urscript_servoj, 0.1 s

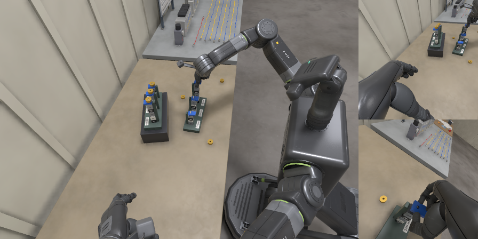R joints 136 27 -117 93 -90 102 -45, 548 -209 158, 14 3 -99, 23 -97 0, 10, tips 18 29 106, 18 64 108, 7 45 63, -10 42 56, -22 41 51. L joints 133 62 -75 45 115 -116 -17, 436 484 335, -22 -37 -90, -87 50 0, 96, tips 15 12 123, 21 -106 124, 4 -106 125, -13 -107 122, -28 -104 102. Torso joints 190. Base. Camera 257 557 871, 31 -56 -77, -91 -40 -8
servoj([2.3674, 0.4758, -2.0422, 1.6308, -1.5694, 1.7753, -0.7924]) # right
rq_move(228) # right
set_thumb([0.018, 0.029, 0.106]) # right
set_index([0.018, 0.064, 0.108]) # right
set_middle([0.007, 0.045, 0.063]) # right
set_ring([-0.010, 0.042, 0.056]) # right
set_little([-0.022, 0.041, 0.051]) # right
servoj([2.3142, 1.0908, -1.3104, 0.7861, 2.0098, -2.0204, -0.2975]) # left
rq_move(0) # left
set_thumb([0.015, 0.012, 0.123]) # left
set_index([0.021, -0.106, 0.124]) # left
set_middle([0.004, -0.106, 0.125]) # left
set_ring([-0.013, -0.107, 0.122]) # left
set_little([-0.028, -0.104, 0.102]) # left
set_torso([0.190])
set_base([0.000, 0.000, 0.0000])

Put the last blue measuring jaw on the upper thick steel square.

servoj([2.3677, 0.4802, -2.0433, 1.6308, -1.5717, 1.7744, -0.7962]) # right
rq_move(255) # right
set_thumb([0.017, 0.034, 0.104]) # right
set_index([0.019, 0.057, 0.105]) # right
set_little([-0.021, 0.041, 0.051]) # right
